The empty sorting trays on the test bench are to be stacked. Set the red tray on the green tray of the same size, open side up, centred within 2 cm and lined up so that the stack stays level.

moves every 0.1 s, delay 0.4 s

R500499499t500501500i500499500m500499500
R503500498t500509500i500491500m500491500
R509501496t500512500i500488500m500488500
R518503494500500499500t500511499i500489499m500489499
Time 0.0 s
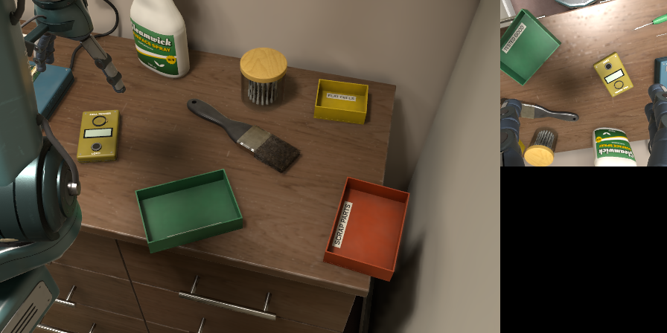C552 R441636402500600500408500540106t500437622i510562623m490562623e444554350

R527505493499500498500t500508499i500490499m500490499
R533507492499499497500t500506500i500489500m500489500
R536508491499499496500t500506500i500488500m500488500
R536508490498499495500t500506500i500488500m500488500
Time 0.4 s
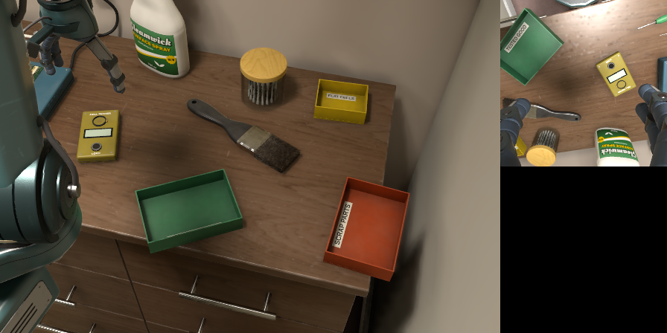C552 R444636401500600500408500540092t500446623i510552624m490552624e444554350

R536508491498499494500t500507500i500488500m500488500
R535509492498499494500t500508500i500489500m500489500
R535510491498499495500t500509500i500495500m500495500
R535511491498499495500t500509500i500495500m500495500
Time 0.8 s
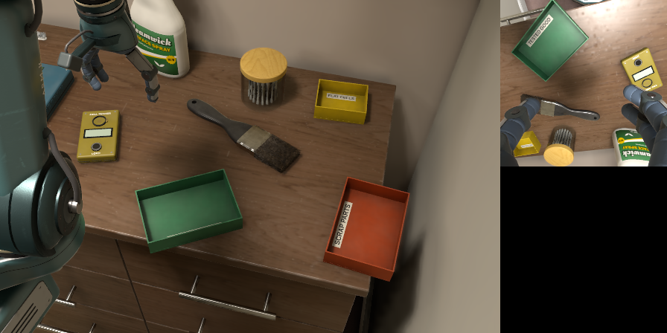C552 R460640398506600497408506539068t500455622i510537623m490537623e449555349

R534511491498499494500t500509500
R534512491498499494500t500502500i500497500m500497500
R534512492498499494500t500510498i500490498m500490498
R533513492498499495500t500503500i500498500m500498500
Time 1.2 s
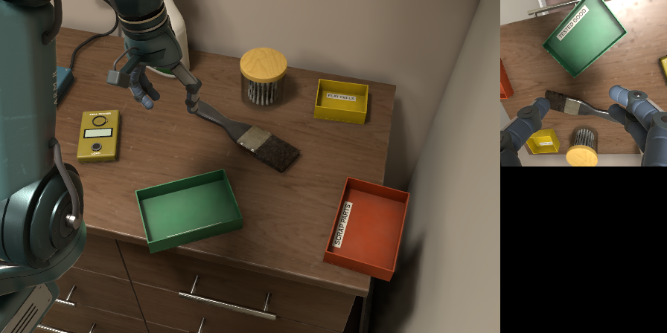C552 R474644395512599495408514537050t500464622i510529623m490529623e453557351

R533513492498499495500t500511498i500494499m500494499
R533514491498499494500t500500501i500504501m500504501
R533515491499499494500
R532515492499499494500t500496501
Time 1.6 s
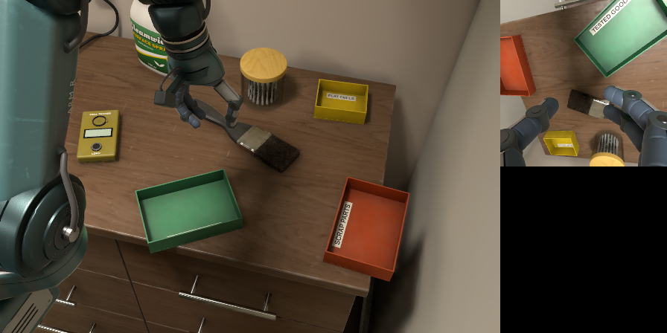C552 R490650392521597492409522535035t500473622i510522622m490522622e459560353

R532516492498499494500
R531517492498499494500
R531518492499499495500
R530520492499499495500
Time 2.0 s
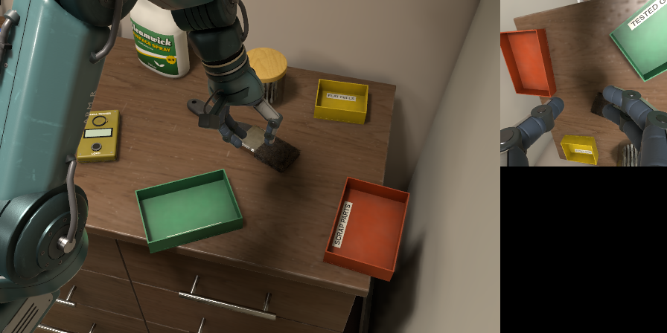C552 R507657389529595489411531533036t500474622i510525623m490525623e467566357

R529521493498498494500
R528522494498499494500
R527523493499499495500
R523524494
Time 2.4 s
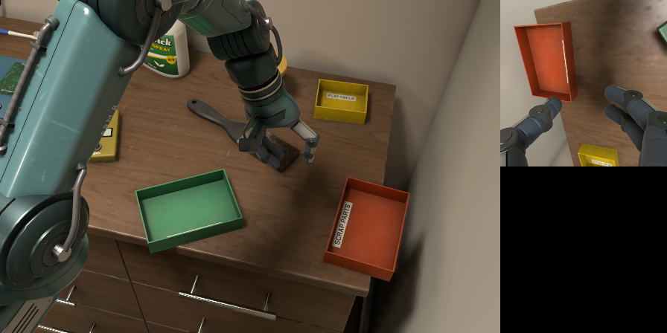C552 R521666385536592487413538531038t500473622i510525623m490525623e475573360

R519524494
R513520496500500499500
R508514498e506515499
R503507499e503510498
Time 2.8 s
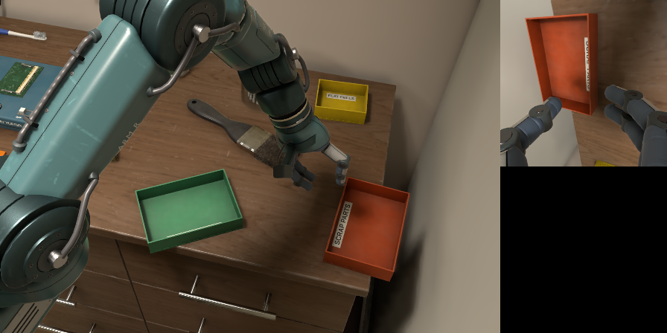C552 R533676383542590486415544528038t500473622i510525623m490525623e483583362

hold
hold
hold
hold
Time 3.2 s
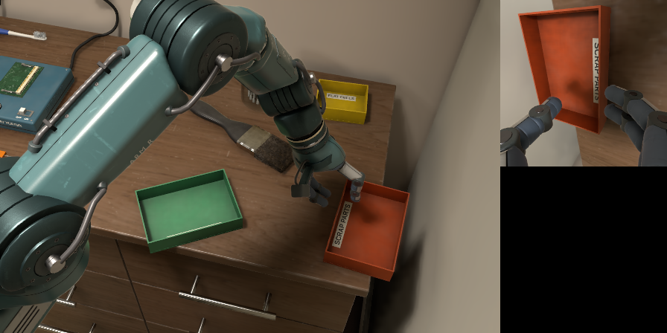C552 R537683382543589486415545528038t500473622i510525623m490525623e486589362

hold
hold
R498499499
hold
R498499499
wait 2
R499502500t500505500i500495500m500495500
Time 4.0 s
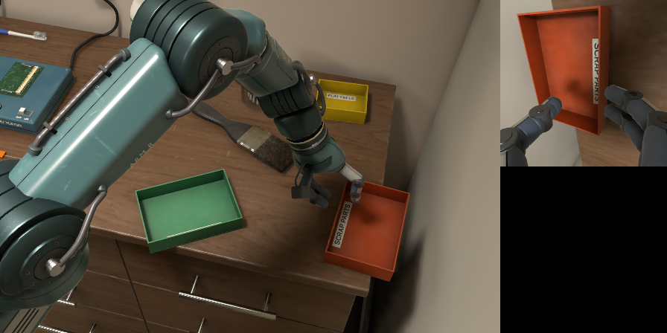C552 R537683382543589486415545528038t500473622i510525623m490525623e486590362

R500505500t500511500
R500508500t500508500i500494500m500494500
R499510499t500506500i500494500m500494500
R499511499t500503500i500494500m500494500
R499511499t500503499i500498499m500498499
R499511500t500504499i500498499m500498499
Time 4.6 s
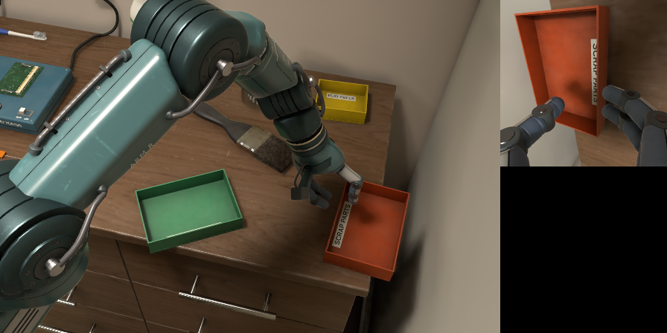C552 R537685382543589486415545528027t500480622i510521623m490521623e487591362

R499511500t500501500i500499500m500499500
R499511499t500499500
R499510499t500503500i500497500m500497500
R498509499t500504500i500495500m500495500
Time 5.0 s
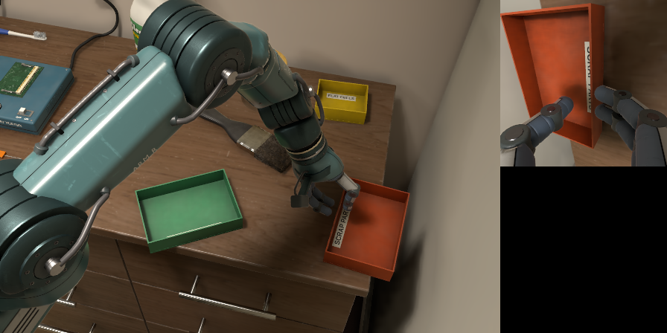C552 R537689382543589486415545528018t500484622i510516623m490516623e487594363

R499507499
R499504499t500504500i500496500m500496500
R499502500t500504500i500495500m500495500
R499501500t500504500i500495500m500495500
